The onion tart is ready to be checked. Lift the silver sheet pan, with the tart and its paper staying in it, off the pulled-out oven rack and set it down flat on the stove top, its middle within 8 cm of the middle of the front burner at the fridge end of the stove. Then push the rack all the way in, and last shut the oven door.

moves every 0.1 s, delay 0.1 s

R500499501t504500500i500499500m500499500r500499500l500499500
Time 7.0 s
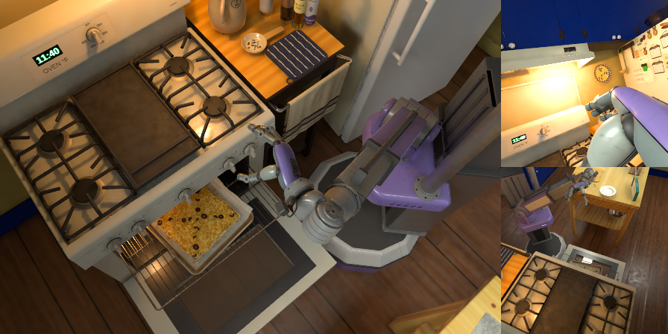C565 R496703356418542540522458588093t515490622i521603619m504605623r487605619l472601598e547709329

Rt523510499i500485504m500486501r499499500l500489505
Rt523510498i500481504m500480501r499487503l497490505
Rt521508497i502490503m499484502r497480504l494489505
Rt517503496i501482501m499485501r497479503l495487504
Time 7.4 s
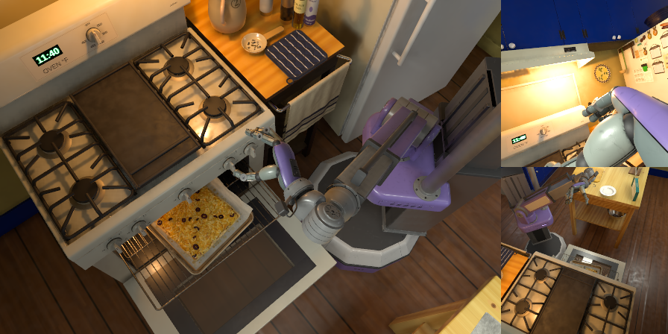C565 R496703356418542540522458588075t536499621i521588623m504589624r486598621l470592603e547709329

Rt515501496i501483500m499486500r499479501l497486504
Rt515502496i500483500m500485499r502480499l499487503
Rt515502495i499487499m501485499r503480497l502488502
Rt515502494i499488499m501486498r503481496l505485501
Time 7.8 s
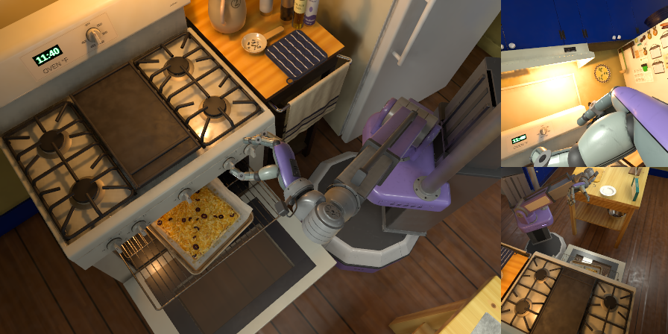C565 R496703356418542540522458588054t556501616i523570623m503572624r486570623l465576608e547709329

Rt514502493i499486497m501486497r502484495l506485500
Rt512502493i499486496m501486496r501489495l507485498
Rt509502494m501489496l505489498
Rt506501496m500494498l503493498
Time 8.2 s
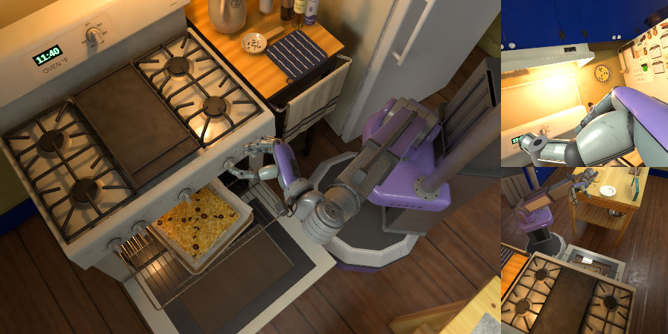C565 R496703356418542540522458588034t573504608i521553620m504554621r488551617l473557607e547709329

Rt504501497
Rt504501497
Rt504501497
R501499502t504501497
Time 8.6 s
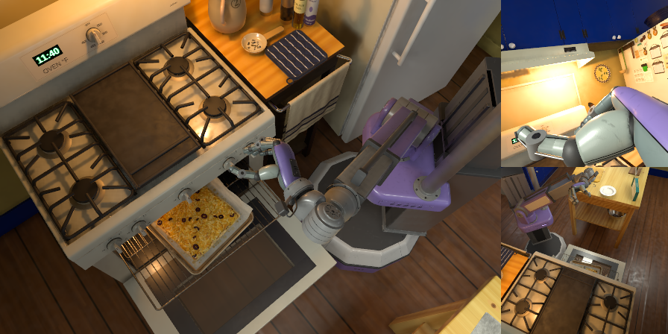C565 R496703356418542540522458588029t579505603i521550619m504550619r488550616l475552606e547709329

R501499503t504501497
Rt504501497
Rt504501497
Rt504501497
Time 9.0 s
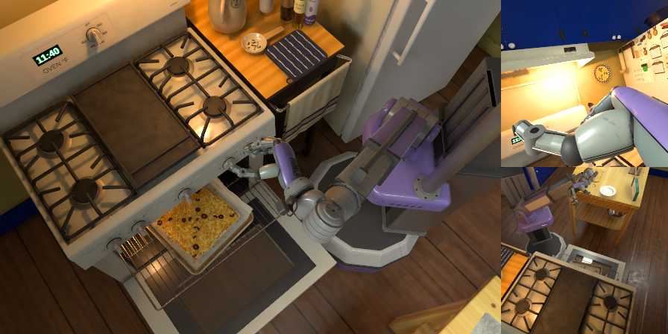C565 R496703356418542540522458588028t585507600i521550619m504550619r488550616l475552606e547709329

Rt504501497
R500500501t504501497
R499505500501499499500t504501496
R497512499502498497500t504501496
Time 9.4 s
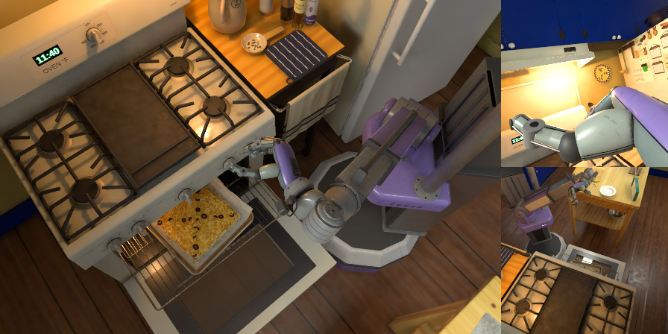C565 R496703356418542540522458588027t590508596i521550619m504550619r488550616l475552606e547709329

R494524497504497494500t504501496
R490534496505496491500t504501496
R487543494507495489500t503502496
R486549493508494488500t503502496
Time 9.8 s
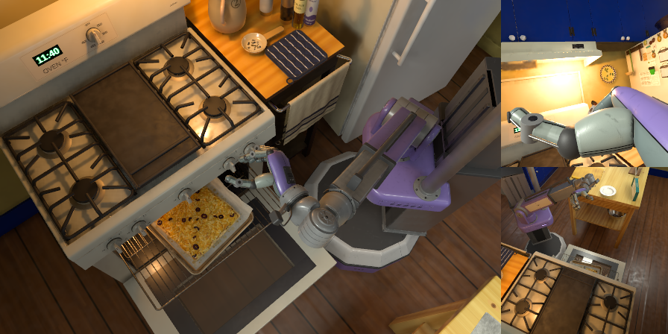C565 R493714354421547539514451586025t595510591i521550619m504550619r488550616l475552606e546716329

R487551493509494487500t503502496
R487552493508493487500t504501496
R487552493508494487500t504502496
R487552492508494487500t503502496
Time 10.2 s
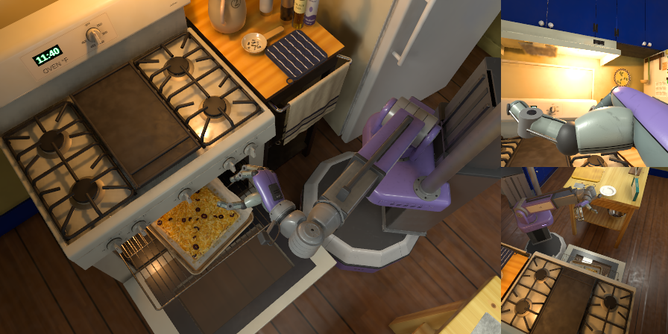C565 R488735351426555539497440580023t599512586i521550619m504550619r488550616l475552606e544733329

R488552492508494487500t503502496
R489552493507493487500t503502496
R489552493507493487500t503502496
R489553493508494487500t503502496
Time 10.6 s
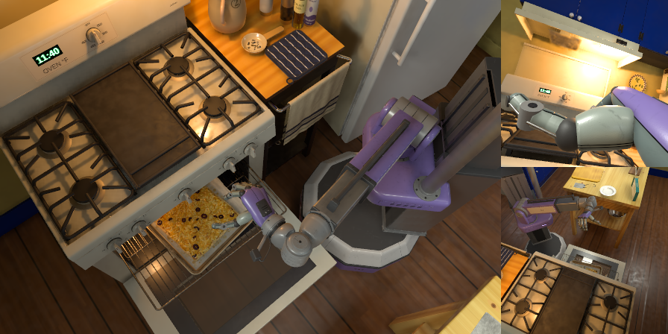C565 R483757348434564540479434572020t603515581i521550619m504550619r488550616l476553606e541749328

R489552494508494488500t503502496l502500500
R490553494507494488500t503502495
R491553494507494487500t504503493
R491552493507494487500t505504490
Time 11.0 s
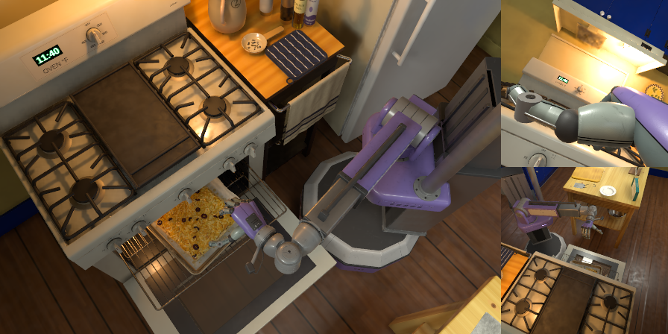C565 R479779345442569542463431562017t607518575i521550619m504550619r488550616l474553606e538765328

R492547495507494489500t506506486
R494539496506495491500t507509482
R497528497504496493500t506510480
R498518498502498495500l504500500
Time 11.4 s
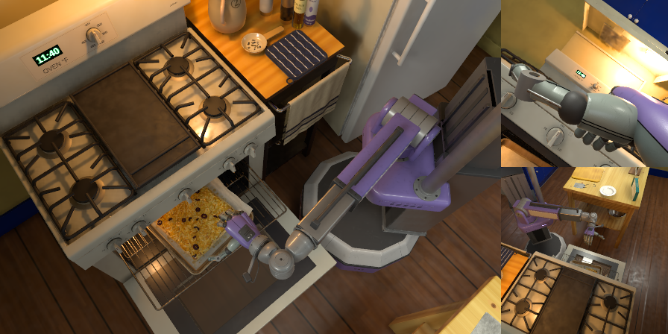C565 R476797343449573545448432552009t615526556i521550619m504550619r488550616l474553606e536779327

R499508500
hold
hold
hold
hold
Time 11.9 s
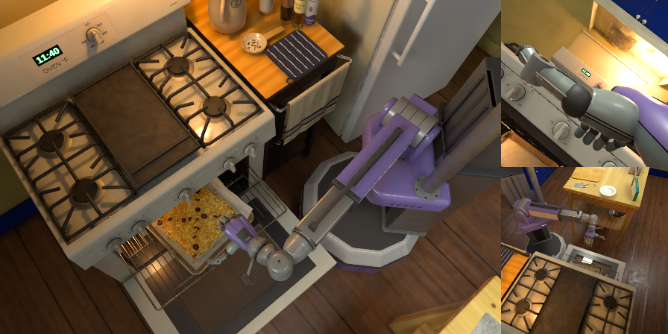C565 R475801343451574545446433551003t617532546i521550619m504550619r488550616l474553606e535782327

hold
R501501501
R501506501e500507500
R500511501e500513500
R500516500l504500500e500518499
R500520500e500521500
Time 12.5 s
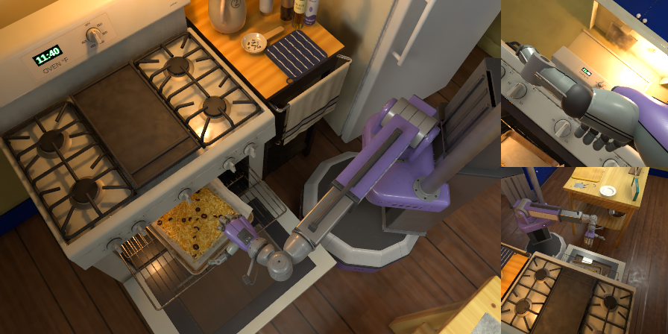C565 R475803343451574545446433551003t617532546i521550619m504550619r488550616l474553606e535784327

R501524501e501524500
R501523501e501523500
R501519501e500520500
R500518501e500520499
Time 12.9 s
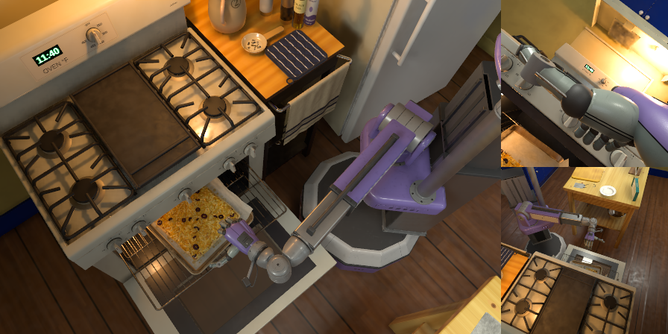C565 R475812342451574545446433551003t617532546i521550619m504550619r488550616l474554606e535793327

R500521501e499523500
R500524501e500525500
R501522501e500523500
R501520501e500521500
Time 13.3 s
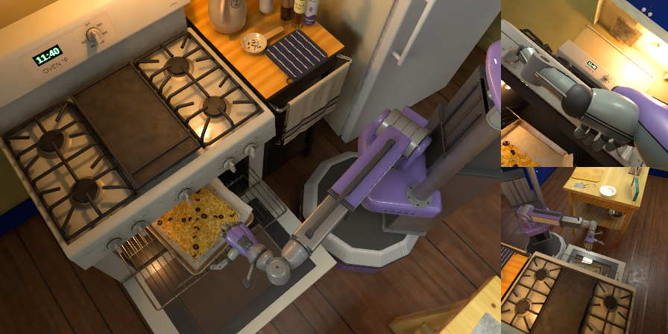C565 R475821342451574545446433551003t617532546i521550619m504550619r488550616l474554606e535802327

R500517500e500519499
R500520500e499522499
R500522501e500523500
R501520501e501521500
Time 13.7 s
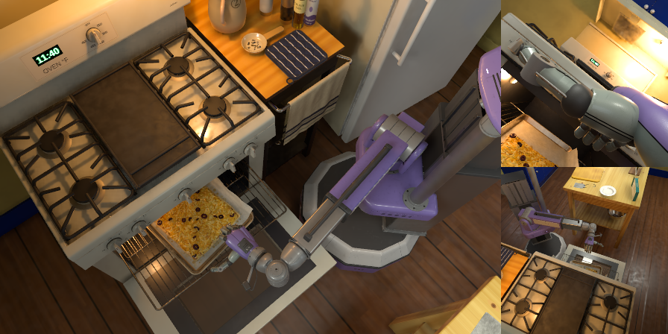C565 R475828342451574545446433551003t617532546i521550619m504550619r488550616l474554606e535810327

R501518501e500519500
R501517501e500519499
R500520501e500522499
R500521501e500523500
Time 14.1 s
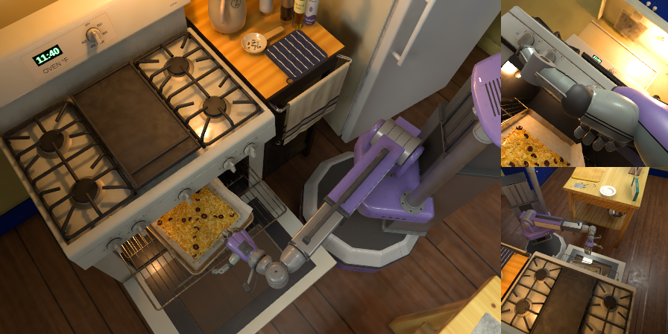C565 R475838343451574545446433551003t617532546i521550619m504550619r488550616l474554606e535818327

R500524500e500525500
R500522500e500523500
R500519501e500521500
R501520501e501522500
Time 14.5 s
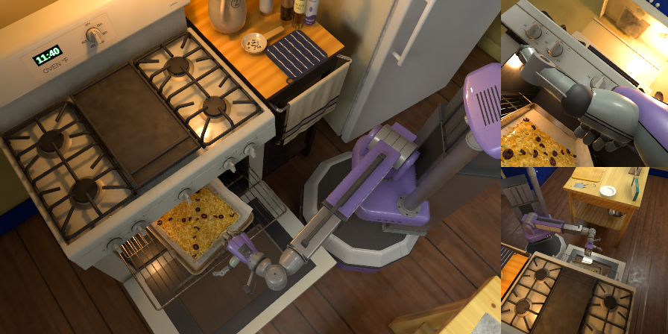C565 R475847342451574545446433551003t617532546i521550619m504550619r488550616l474554606e535828327

R501522501e501524500
R500524500e500525500
R500522501e500523500
R500520501e500521500
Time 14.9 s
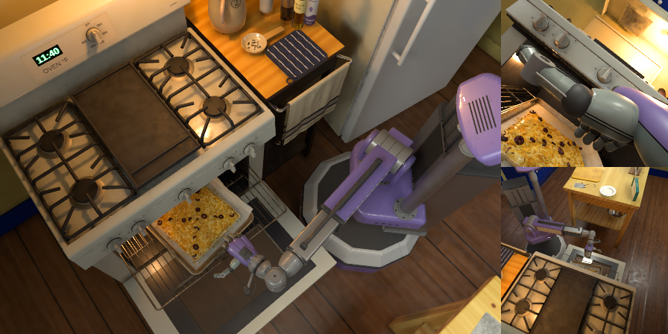C565 R475854342451574545446433551003t617532546i521550619m504550619r488550616l474554606e535837327

R501518501e501520500
R500515500e500517500
R500512500e500514500
R500506501
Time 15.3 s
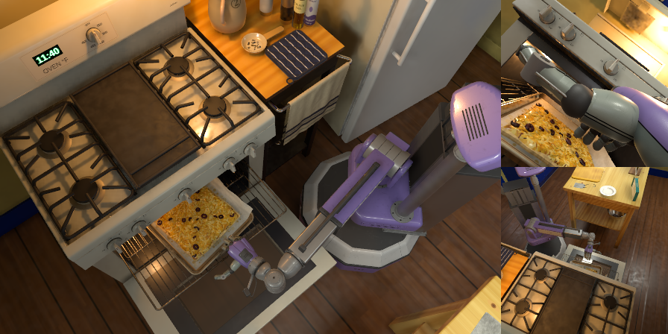C565 R475863343451574545446433551003t617532546i521550619m504550619r488550616l474554606e535845327

R501502501
hold
hold
hold
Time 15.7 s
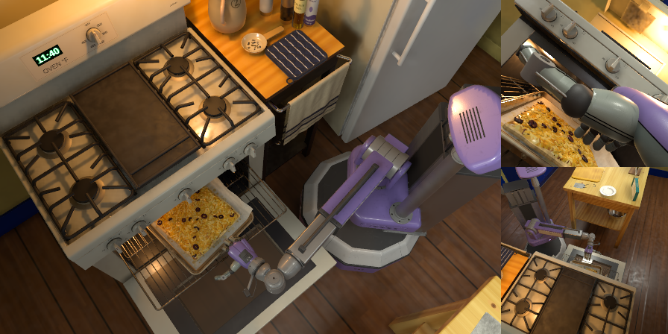C565 R475865343451574545446433551003t617532546i521550619m504550619r488550616l474554606e535846327

R498503503
R496507506500500499500
R492513510499501499500
R489518514499502499500
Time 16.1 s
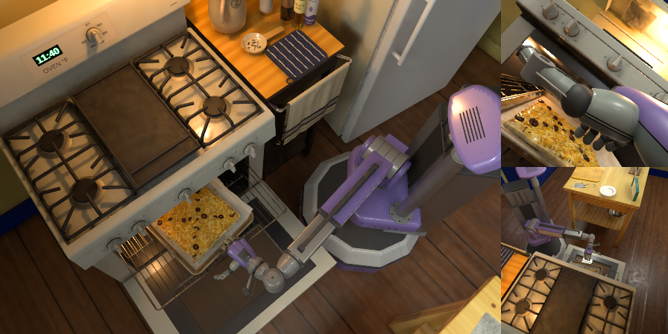C565 R474867344452575545445434551003t617532546i521550619m504550619r488550616l474554606e534847327

R488522515499502499500
R490524513499502498500
R493524509
R497521504
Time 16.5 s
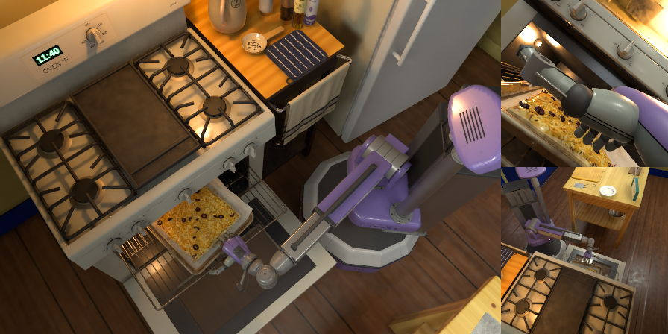C565 R470876349454576546446435553003t617532546i521550619m504550619r488550616l474554606e530854331

R503516499499500500500
R508513494
R513508489499500499500
R517504484499500499500
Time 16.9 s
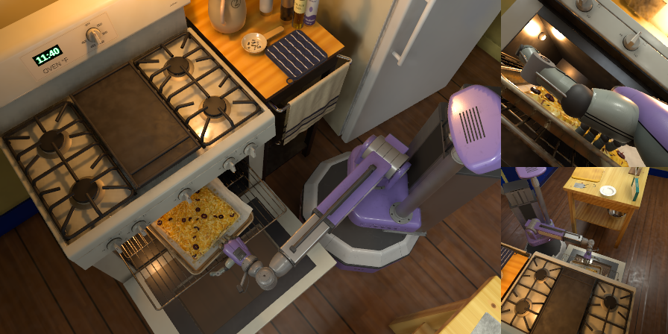C565 R471883348454577545446436554003t617532546i521550619m504550619r488550616l474554606e530859331

R521501480498500498500r501498499l504499500
R525500476498500498500i499495499m501496498r501495498l504497499
R526500475498500498500i499492498m501494497r501492497l505494498
R527500475498500498500m501492496r501489496l505492498
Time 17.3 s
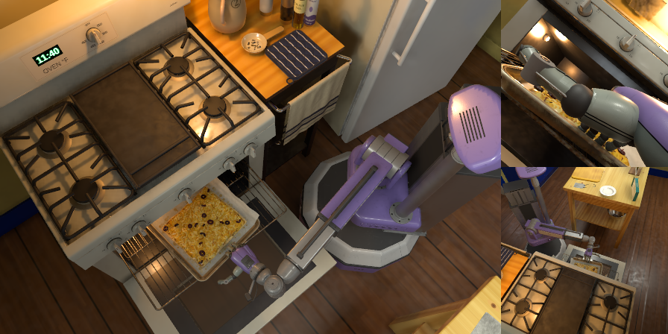C565 R480883340456578544444438555005t617532546i521552620m505552620r488552617l474554606e536859325

R526500475497500498500i500491496m500492495r501489496l505493497
R526501476497500498500i500497499l505498499
R524501478498501498500i501505502m499499499r501496498l504504501
R520500481499501498500i501508502m498504502r501502499
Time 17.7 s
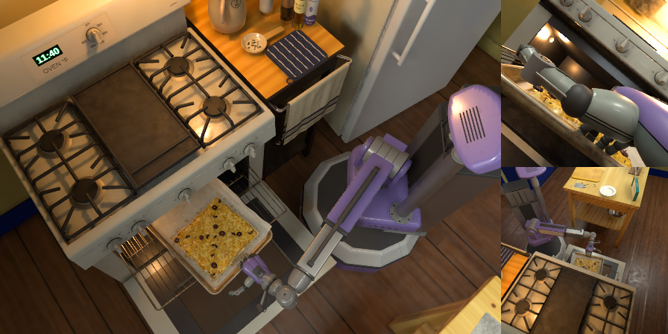C565 R488883331457580541443441556000t617532546i521545618m505545617r488544615l474548605e544857317

R515500486i501508502m497508504r501506500
R510500490499500499500i500502500m497509505r502508500
R506499495i499499499m500508504r502506500
Ri499496498m502502502r501501499
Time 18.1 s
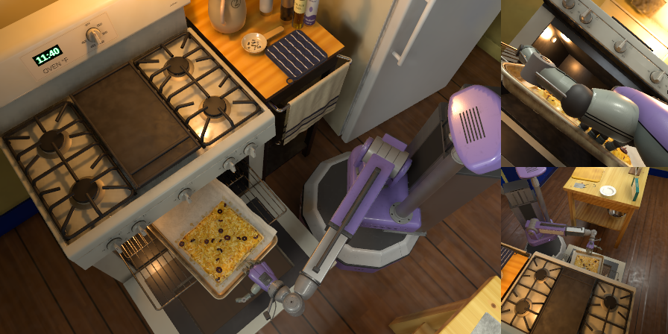C565 R495884325459582541442442557008t617532546i521554621m502555622r489554616l474555607e548857312

Ri499493497m503496498r499495500
Ri499489496m501493497r498492500l504497499
Rr499492499l504497499
Ri500491497r500491498
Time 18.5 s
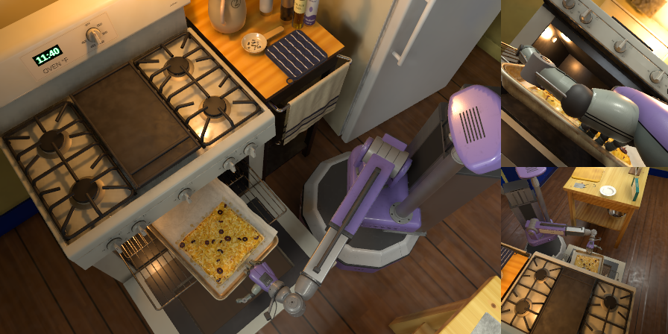C565 R495884325459582541442443557005t617532546i520551619m504553621r488552617l474554606e549857312

Ri501492497r501492498l504500500
R500500500t494492520i503516504m500520503r498518503l500525501
R500500501501500502500t477482545i501542503m500533503r501548500l498529500
R499498502503500504500t453478560i500548501m500528502r501547499l500529498
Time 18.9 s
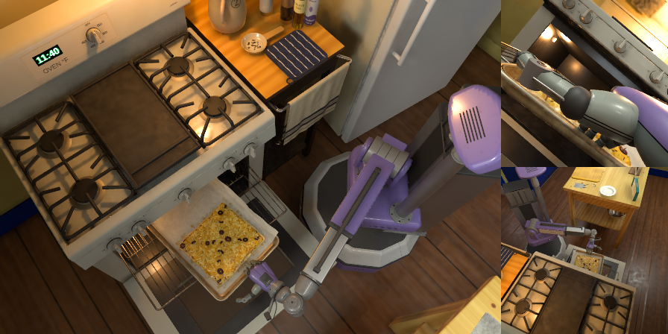C565 R495884324459582541442443557017t614526558i523556621m504561622r487557619l473566608e549856312

R499496504506501507500t428484553i498525500m500518500r501517499l500511498
R500497505509501510500t424495532i498503500r500500501l500508498
R501498507512501513500t447501513i499494501r500495501
R503500507513501514500t473503502
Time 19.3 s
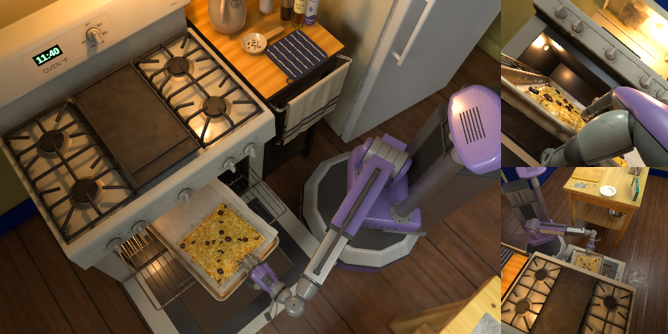C565 R495883326451573549449431552065t533507622i521589623m504586623r487588619l472586605e550861311

R504502507513500515500t490501500r500499500l501500500
R505504507513500516500t495500499
R505505508513501516500
R505505508513501515500t499500500
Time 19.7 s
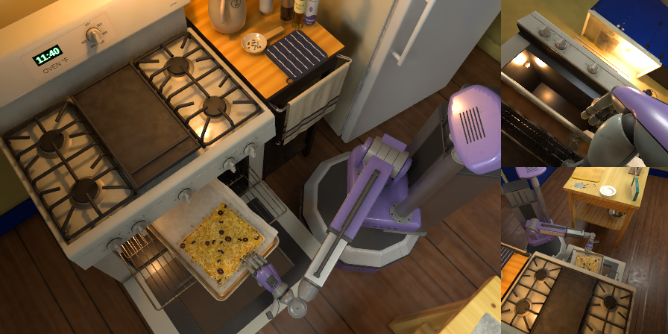C565 R496883329439551560465414537062t515509622i521586623m504586623r488587619l473587605e552874312

R504505508513501514500
R502505509513500514500
R498504509512500514500
R495504511510501513500
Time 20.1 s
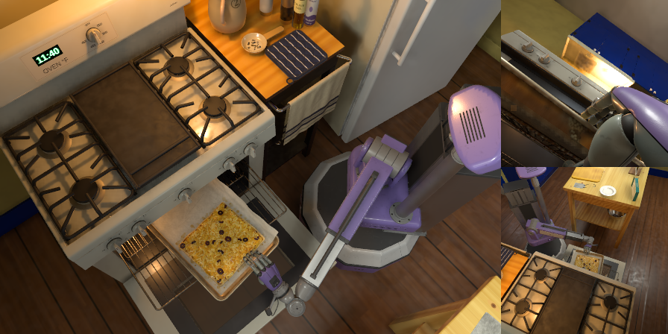C565 R497884333431526568484403520063t515509622i521586623m504586623r488587619l473587605e552888315

R490504513509501511500
R488503513509501510500
R488502512508501509500
R490502510506500508500
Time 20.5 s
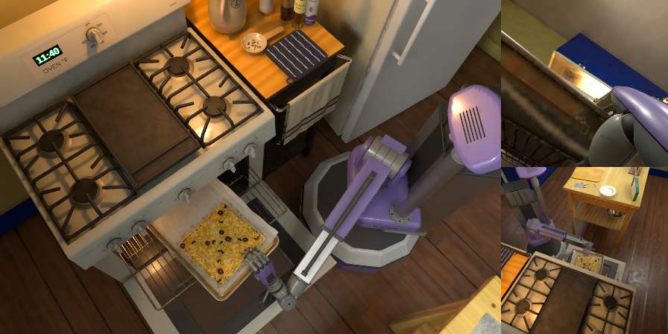C565 R493885338430506571499400507062t515509622i521586623m504586623r488587619l473587605e546899320

R493501508504500505500
R496500506503500503500
R497501504
hold
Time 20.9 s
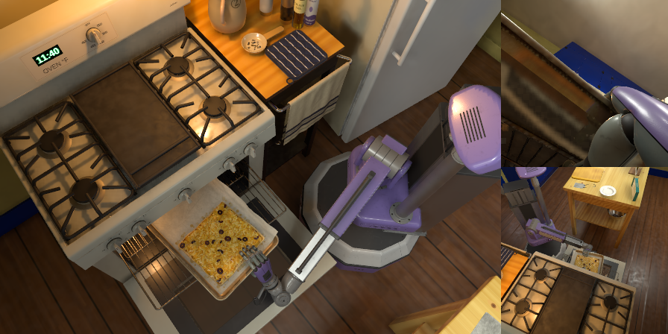C565 R491885340430498571505400502063t515509622i521586623m504586623r488587619l473587605e542904324

R499501502500500501500
hold
Rt500501500i500499500m500499500r500499500l499505498
Rt500504500i500495500m500496500r500496500
Rt500508500i500492500m500492500r500492500l500505498
Rt500510500i500490500m500490500r500490500l500506498
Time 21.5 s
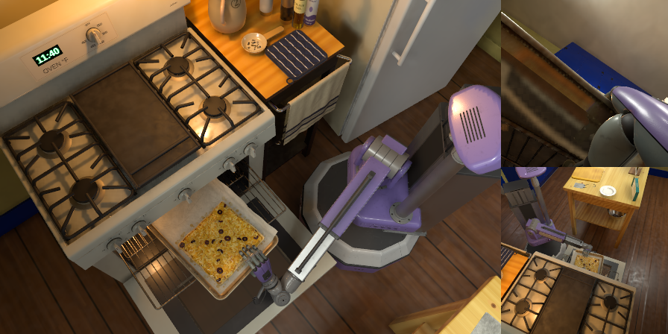C565 R491885340430497571505400501060t515510622i521585623m504585623r488585619l472591603e542904324

Rt500509500i500489500m500489500r500489500l500507497
Ri500489500m500489500r500489500
Rt500504500i500489500m500489500r500489500
Rt500504500i500495500m500494500r500495500
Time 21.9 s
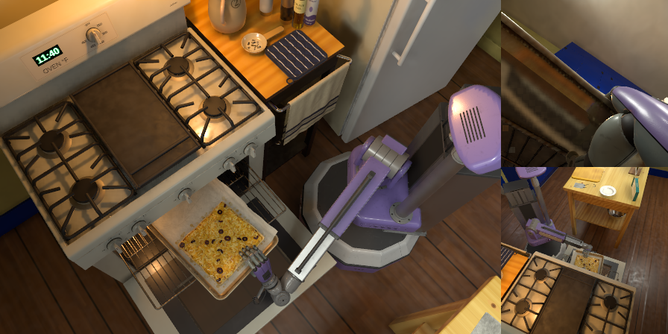C565 R491885340430497571506400501036t515520622i521571623m504572623r488572619l472599600e542904324

Rt500504500i500496500m500495500r500496500
Rt500506500m500498500
Rt500504500i500498500r500498500
Rt500505500
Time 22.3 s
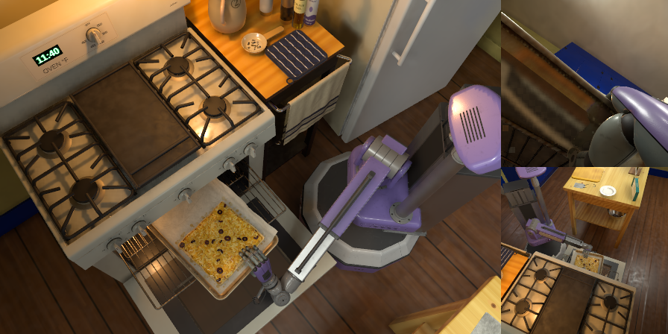C565 R491885340430497571506400501024t515525622i521565623m504564623r488565619l472600600e542904324

Ri500499500
Rt501508497i500494499m500497499r500496500
Rr500493500
Rt501508497i500495499m500496499r500493500
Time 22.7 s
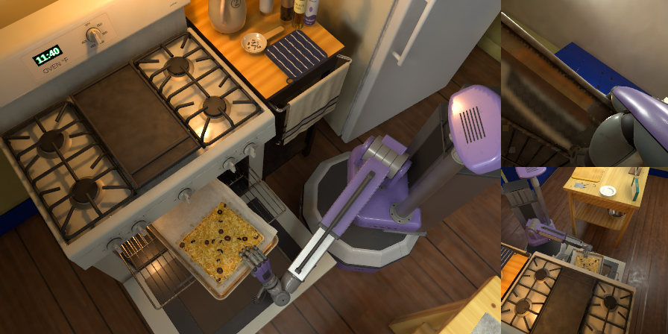C565 R491885340430497571506400501019t515529622i521562623m504563623r488563619l472600600e542904324

Rt501509497i500496499
Rt501510497
Rt501511497i500495499m500498500
Rt501512497r500495498
Rt501514496i500494499m500498499
R499500501500499502500m500497499
R499499501501500503500t501510497i500496499m500498499r501496499
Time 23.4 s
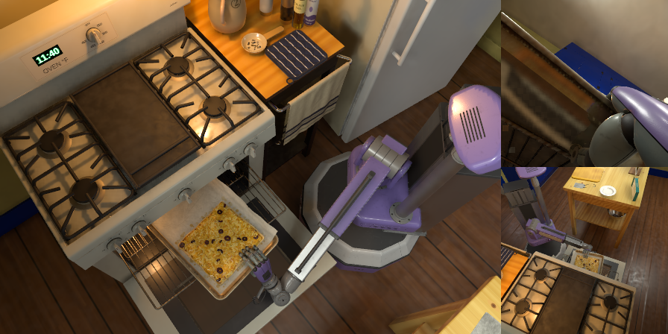C565 R491885340430497571506400501015t515529622i521559622m504559622r487560620l472600599e542904324

R500498501502500504500t501508498i500498499m500499500r501497499
R500496500502500505500t501507498
R501493500502500505500t500506499i499500500
R501490500503500506500i500501500m500501500
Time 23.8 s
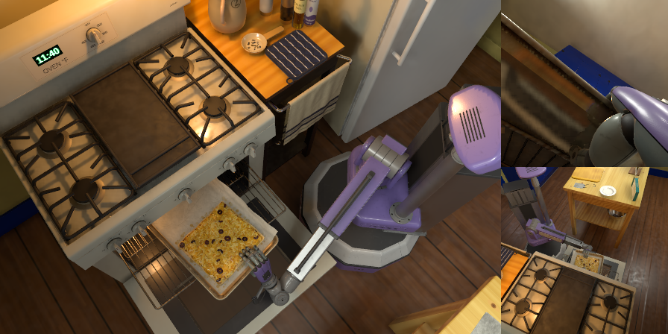C565 R491884340430493571509400499016t515527622i521557622m504558622r488559620l472600599e541905325

R501486500t501508498
R500484500502500503500t501509498i500501500
R500482500501500502500t502509498
R500483501i500501500
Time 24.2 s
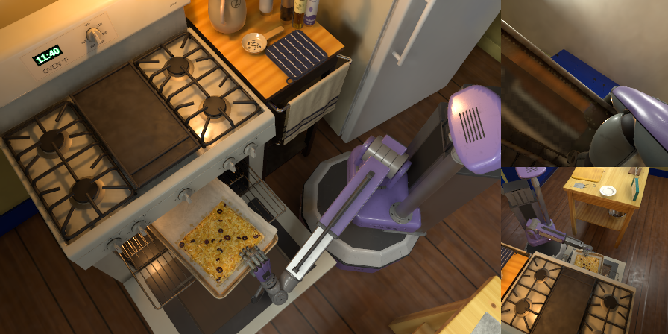C565 R491881340431488571513401496022t514522623i521558622m504559622r488557619l472600600e540904325

R501487501t502513498i500499500
R501491501t502519496i500497499m500499500
Rt503526493i500493498m501497499r500499500
Rt504534489i499490497m501495498r500498499l500499501
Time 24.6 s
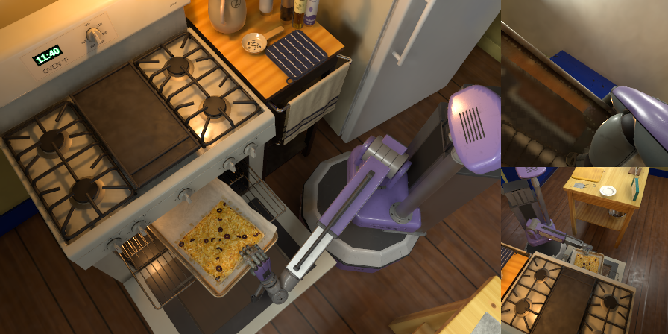C565 R491875340431487571514401495024t514519623i521558622m504559622r488557619l472600600e540900325

Rt504535488i499491497m500495498r500497499
Rt504534489m500497499
Rt503526493i500499500m500501501r500501500
Rt503521495i501503502m500503502
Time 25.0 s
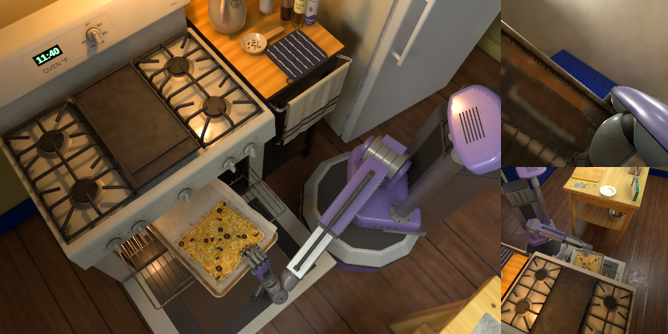C565 R491875340431488571514401496016t513521623i520551620m504554620r488555618l472599600e540899325

Rt503520495
Rt502519498l500501500
R500498500502500502500t502522498
Rt502522498l500499500
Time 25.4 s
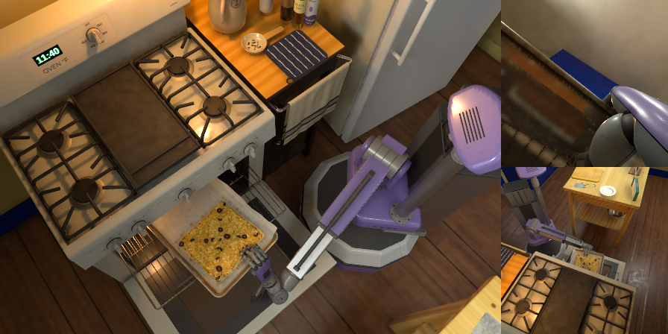C565 R491875340431488571514401496021t513520624i521555621m504556622r488556619l472599600e540899325

Rl500499500
hold
Rt503522496
hold
hold
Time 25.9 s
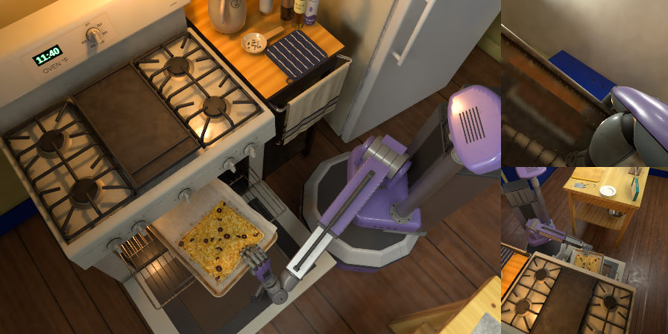C565 R491875339431487571514401496022t513519626i521556621m504556622r488556619l472598600e540900325

R500497501502500502500
hold
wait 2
R501499501500500500500t503518495i500506501m500505501r500505501l500474508
Rt503521494i500507502l501467508
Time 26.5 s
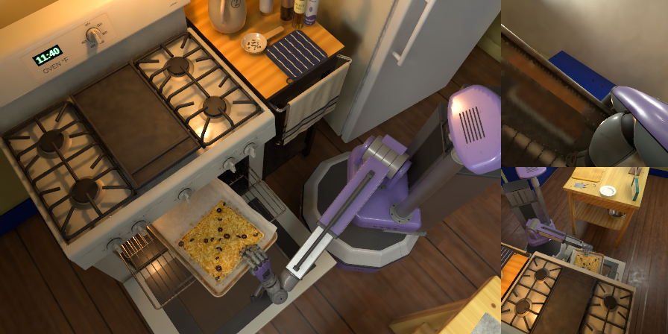C565 R491875340431486571515401495022t513519626i521556621m504557622r488557619l472597600e539900325

Rt503523492i499506501l503473505
Rt503527492i500502500l502486501
Rt503525493i500499500m500499500r500499500l501498500
R500497500501500503500t503531492i500492498m500496498r500496500l500503500
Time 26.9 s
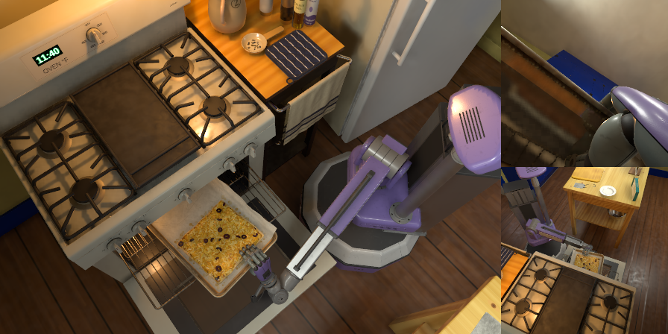C565 R491876340431488571513401496031t514516624i521563623m504561623r488561620l473567608e540900325

R500497500502500504500t505544485i499485496m500492497r500495500l500504500
R501497501503500504500t507556473i499478492m500489495l500501500
R501496501503500505500t508558471i499482493m500491496r500498500
R501495501503500506500t506552476i500492496m500495498r500497500l501499500
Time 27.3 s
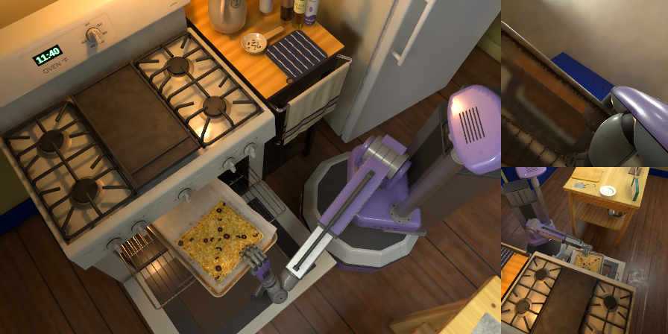C565 R491876340431486571514401494017t514518624i520548619m504553620r488557620l472574608e540901326

R500496500504500506500t505546483i500495498m500500501r500496500l501499500
R500496501504500506500t503540488i499498499m500501502r500494500
R500496501t502535491i499501500m500501503l500499500
R500496501503501505500t502532493i499502500m500501502r500497500
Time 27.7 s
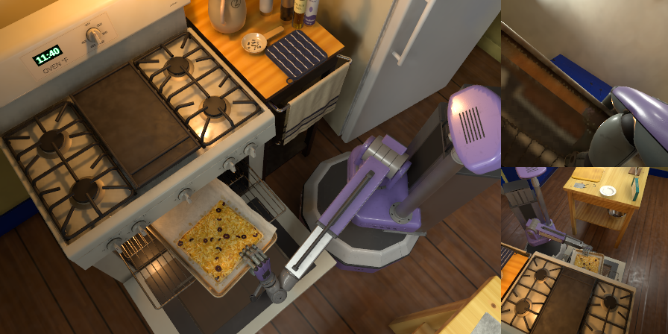C565 R491875339431483571517402492017t514517624i521548619m504550619r488552620l472574608e539901326

Rt502531494i500501501m500502502
Rt503530495i500502501l500497500
Rt503529495m500502501
Rt503528495i500501500
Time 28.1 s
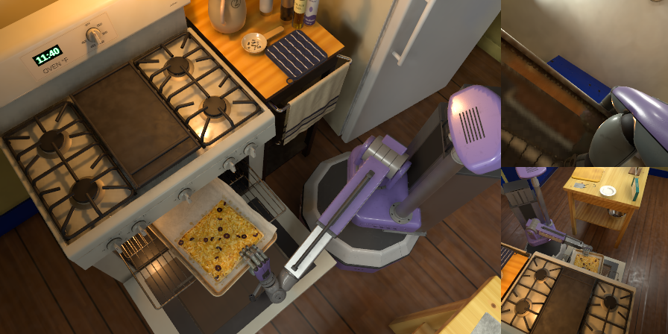C565 R491875339432481571518402491023t513514625i521552620m504552622r488550620l472574608e538902326

Ri500501500r500499500l500497500
Rt503527496l500497500
R501498501501500502500t503524496i500503501m500504501r500503500
R501499501500500501500t503517497i500510502m500512501r499511501l501498500
R500501501499500500500t502510497i500517502m500516500r498518500l501501500
